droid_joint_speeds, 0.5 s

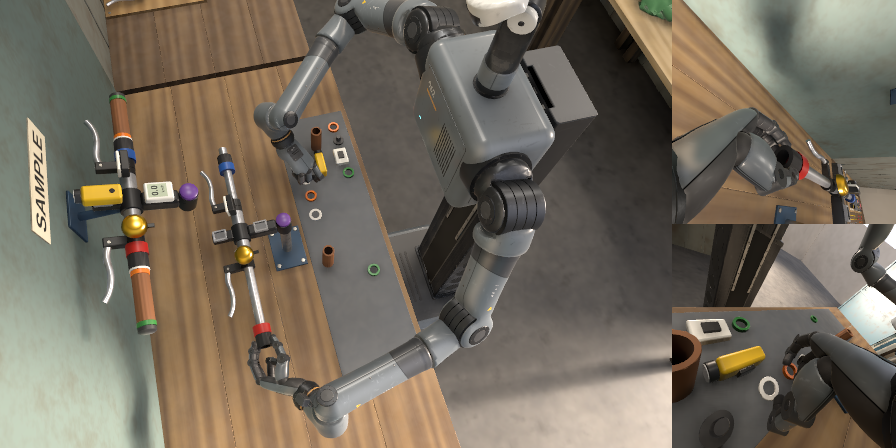R joints 20 61 -49 108 94 -70 -86, 382 -198 893, 0 0 -100, -50 87 0, 28, tips 17 16 107, 27 77 109, 6 44 75, -13 40 66. L joints 9 29 12 78 96 -70 36, 584 287 1021, 3 -100 0, -86 -3 50, 29, tips 17 -23 123, 26 -69 124, 6 -69 124, -14 -43 56. Torso joints 818. Base. Camera 521 539 2210, -13 -39 -91, -97 25 3

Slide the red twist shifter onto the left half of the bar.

[0.00, 0.00, 0.00, 0.00, 0.00, 0.00, 0.00, 0.71, 0.000, 0.000, 0.000, 0.000, 0.000, 0.000, 0.000, 0.000, 0.000, 0.000, 0.000, 0.000, -0.07, -0.11, -0.12, 0.21, -0.12, 0.15, 0.13, 0.86, 0.000, 0.000, 0.000, 0.000, 0.000, 0.000, 0.000, 0.000, 0.000, 0.000, 0.000, 0.000, 0.000, 0.000, 0.000, 0.000]
